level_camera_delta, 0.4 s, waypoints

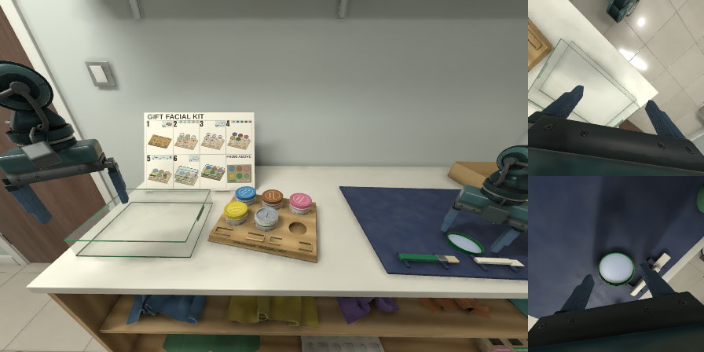R 519 359 329, 0 100 0, 71 0 -71, 81. L -346 226 283, 0 100 0, -87 0 -49, 110. Base. Camera 400, 0 49 87, 100 0 0

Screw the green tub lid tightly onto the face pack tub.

R501519500500500500500 L500500500 B500500500
